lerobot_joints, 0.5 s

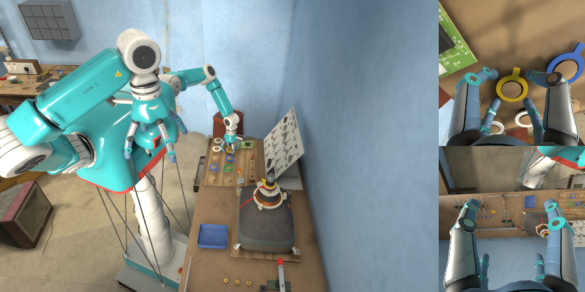R joints 133 68 -86 87 133 -113 -7, 365 -245 1418, 0 0 -100, 48 88 1, 126, tips 0 -73 123, 72 0 123, 0 72 123, -72 0 123. L joints 6 81 -58 96 -109 41 -28, 229 545 746, -2 0 -100, 65 -76 -1, 63, tips 0 38 123, 38 0 123, 0 -38 123, -38 0 123. Torso joints 537. Base. Camera 706 -630 1806, -33 70 -63, 91 42 -1
{"right_j1.pos": 133.3, "right_j2.pos": 67.9, "right_j3.pos": -85.7, "right_j4.pos": 86.9, "right_j5.pos": 132.6, "right_j6.pos": -113.5, "right_j7.pos": -7.4, "right_grip.pos": 100, "right_thumb_x.pos": 0.0, "right_thumb_y.pos": -72.6, "right_thumb_z.pos": 123.2, "right_index_x.pos": 72.4, "right_index_y.pos": 0.0, "right_index_z.pos": 123.3, "right_middle_x.pos": 0.0, "right_middle_y.pos": 72.4, "right_middle_z.pos": 123.3, "right_ring_x.pos": -72.4, "right_ring_y.pos": 0.0, "right_ring_z.pos": 123.3, "left_j1.pos": 6.4, "left_j2.pos": 81.3, "left_j3.pos": -57.9, "left_j4.pos": 95.6, "left_j5.pos": -109.5, "left_j6.pos": 41.2, "left_j7.pos": -27.8, "left_grip.pos": 50, "left_thumb_x.pos": 0.0, "left_thumb_y.pos": 38.4, "left_thumb_z.pos": 122.9, "left_index_x.pos": 38.4, "left_index_y.pos": 0.0, "left_index_z.pos": 123.3, "left_middle_x.pos": 0.0, "left_middle_y.pos": -38.4, "left_middle_z.pos": 123.3, "left_ring_x.pos": -38.5, "left_ring_y.pos": 0.0, "left_ring_z.pos": 123.4, "t1.pos": 536.8, "forward.pos": 0.0, "left.pos": 0.0, "turn_left.pos": 0.0}

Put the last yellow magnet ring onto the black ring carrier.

{"right_j1.pos": 133.3, "right_j2.pos": 67.9, "right_j3.pos": -85.7, "right_j4.pos": 86.9, "right_j5.pos": 132.6, "right_j6.pos": -113.5, "right_j7.pos": -7.4, "right_grip.pos": 100, "right_thumb_x.pos": 0.0, "right_thumb_y.pos": -72.5, "right_thumb_z.pos": 123.2, "right_index_x.pos": 72.3, "right_index_y.pos": 0.0, "right_index_z.pos": 123.3, "right_middle_x.pos": 0.0, "right_middle_y.pos": 72.3, "right_middle_z.pos": 123.3, "right_ring_x.pos": -72.3, "right_ring_y.pos": 0.0, "right_ring_z.pos": 123.3, "left_j1.pos": 6.4, "left_j2.pos": 81.4, "left_j3.pos": -57.9, "left_j4.pos": 95.6, "left_j5.pos": -109.5, "left_j6.pos": 41.2, "left_j7.pos": -27.7, "left_grip.pos": 37, "left_thumb_x.pos": 0.0, "left_thumb_y.pos": 30.1, "left_thumb_z.pos": 123.0, "left_index_x.pos": 30.5, "left_index_y.pos": 0.0, "left_index_z.pos": 123.3, "left_middle_x.pos": 0.0, "left_middle_y.pos": -30.2, "left_middle_z.pos": 123.4, "left_ring_x.pos": -29.7, "left_ring_y.pos": 0.0, "left_ring_z.pos": 123.4, "t1.pos": 536.8, "forward.pos": 0.0, "left.pos": 0.0, "turn_left.pos": 0.0}
